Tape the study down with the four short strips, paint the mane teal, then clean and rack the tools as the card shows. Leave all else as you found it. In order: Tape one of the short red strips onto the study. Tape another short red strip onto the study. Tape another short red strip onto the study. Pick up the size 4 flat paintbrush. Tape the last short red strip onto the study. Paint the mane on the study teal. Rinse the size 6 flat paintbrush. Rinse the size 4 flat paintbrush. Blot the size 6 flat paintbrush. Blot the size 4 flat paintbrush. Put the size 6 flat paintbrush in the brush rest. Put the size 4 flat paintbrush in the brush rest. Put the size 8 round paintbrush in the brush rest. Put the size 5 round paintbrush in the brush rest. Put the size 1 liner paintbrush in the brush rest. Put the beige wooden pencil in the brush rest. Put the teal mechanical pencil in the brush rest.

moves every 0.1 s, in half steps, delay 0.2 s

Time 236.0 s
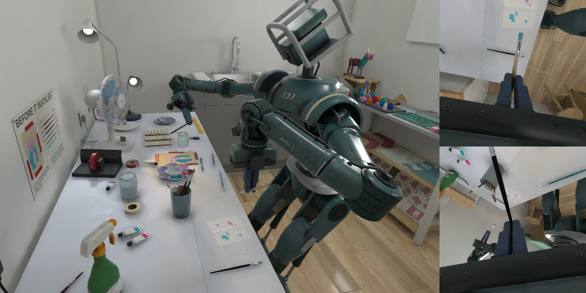C525 R473602533530564429549553569004e515583614 L523605409500600500597500522007e579576365

hold
hold
L473492538499520504500e449498509
L445486575499542506500e403490518
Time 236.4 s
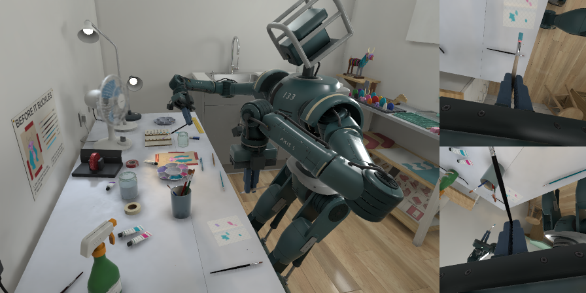C525 R473602532530564429549553569004e515583614 L523605409500600500598500522007e579576365

L432482593499552508500e385480529
L432482593500552508500e398466532
Re500502500 L434480593500552508500e405452539
L434480593500552508500e414446547
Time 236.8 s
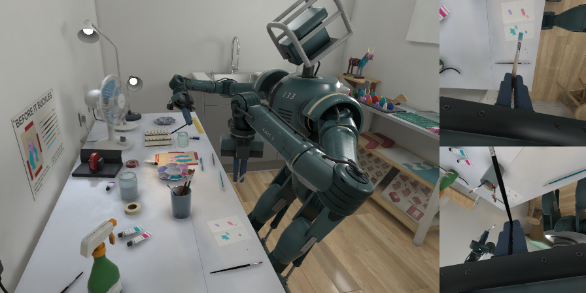C525 R473603532531564429549553569004e515583614 L512603424496600499600504493007e557572370

L432482591500552510500e417462554
L430484591500552510500e417478564
L426486588498552510500
L423488585498550510500
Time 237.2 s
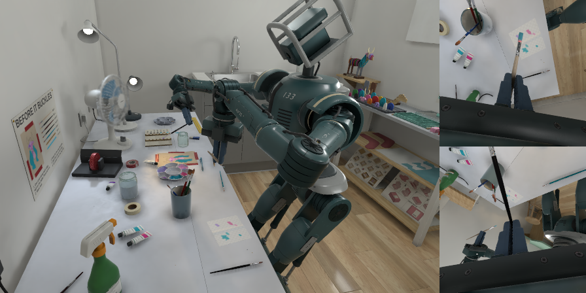C525 R473602532530564429549553569004e515583614 L498598443490599501590510457007e538564382

L417492582496550509500
L414496579496552509500
L412498577496552511500
L410498577496550511500
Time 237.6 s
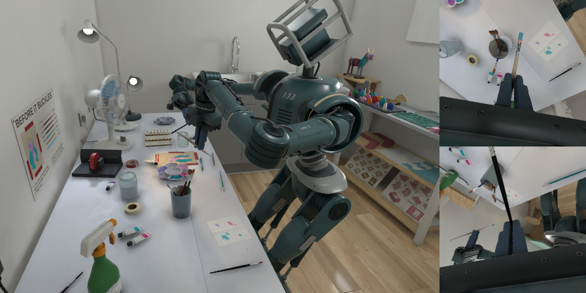C525 R473602532530564429549553569004e515583614 L482596461485599503567512427007e524562398

L410500577494550511500
L411502575494552511500e465488587
L408506568493552513500e474488583
L406512558495550513500
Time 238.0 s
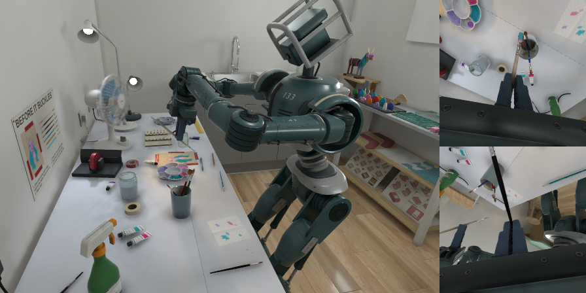C525 R473602532530564429549553569004e515583614 L463596477479598504534511407007e515560416

L402526543493550513500
L403538527492550513500
L408544513492546513500
L413544506494540511500
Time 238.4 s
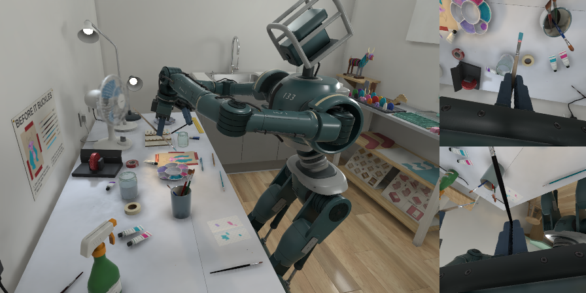C525 R473602532530564429549553569004e515583614 L443600488473596507497506400007e511561434

L433538502496530509500
L465522500497516506500
hold
hold
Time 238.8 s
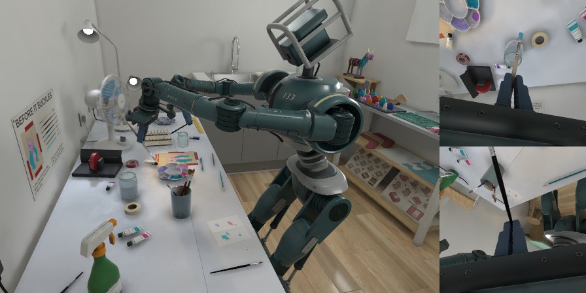C525 R473602532530564429549553569004e515583614 L428608489469595509471500404007e510563448

hold
hold
L455522512511498529500
L412540522520498559500
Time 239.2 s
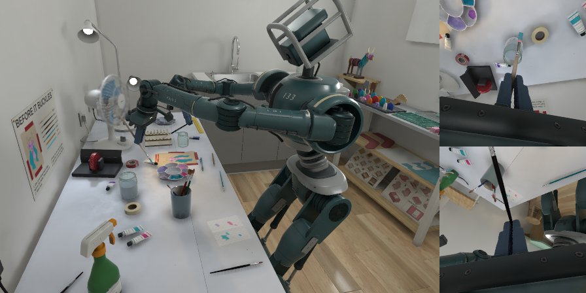C525 R473602532530564429549553569004e515583614 L428608489469595509470499404007e510564448

L403550527520500565500
L418548523518500558500
L454554516511500537500e505544497
L487562506
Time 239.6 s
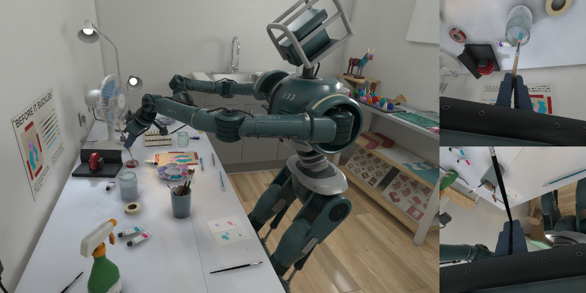C525 R473602532530564429549553569004e515583614 L414614493442579517471500404007e510572443

L502566498
L507568497
L507566497
L505560497
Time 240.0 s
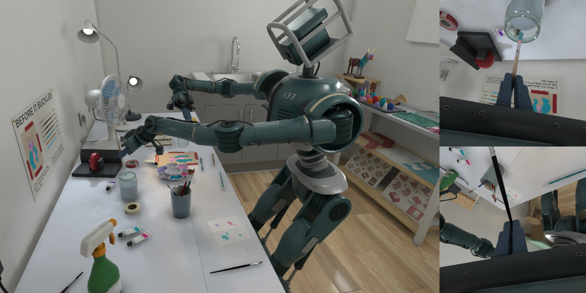C525 R473602532530564429549553569004e515583614 L409629495430568522470500404007e511582444

L496538499
L490514500
L495500495
L506496489
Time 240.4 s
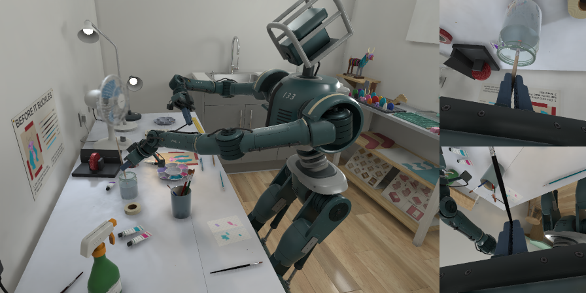C525 R473602532530564429549553569004e515583614 L409639494430568522470500405007e513586447

L514496490
L518498501
L512500514
L499500518
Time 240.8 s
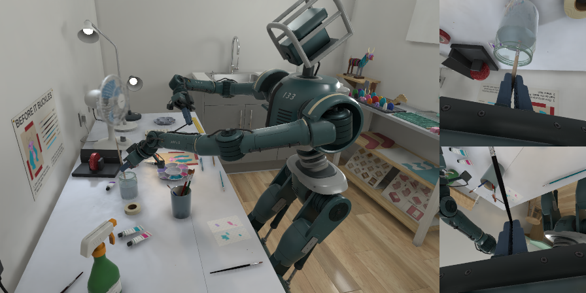C525 R473602532530564429549553569004e515583614 L411638493430568522470500405007e512586442

L487500514
L481502503
L487502492
L497502483
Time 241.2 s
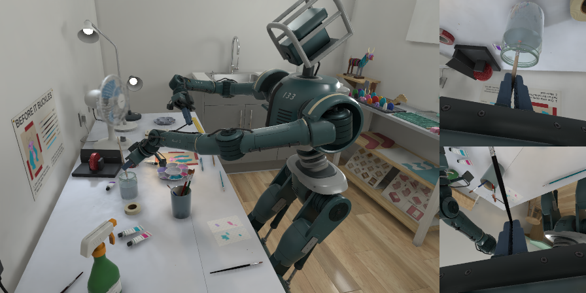C525 R473602532530564429549553569004e515583614 L410638496430568522470500405007e513586448

L505502483
L516502491
L518502503
L512502512
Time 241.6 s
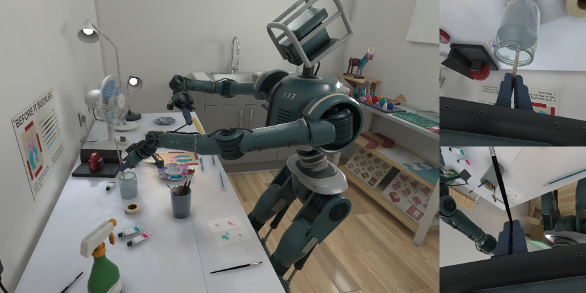C525 R473602532530564429549553569004e515583614 L410639493430568522470500404007e512587443

L499502518
L487502516
L483500503
L486500489
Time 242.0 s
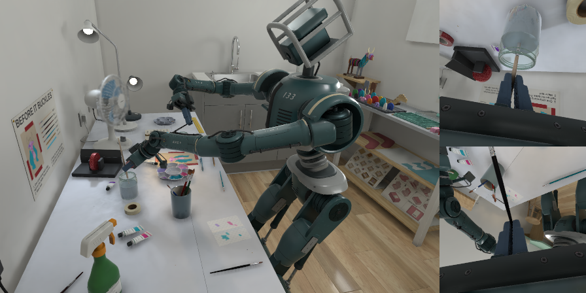C525 R473602532530564429549553569004e515583614 L411639495430568522470500405007e513587446

L495498483
L505498483
L514496490e498494459
L518496503e498492469
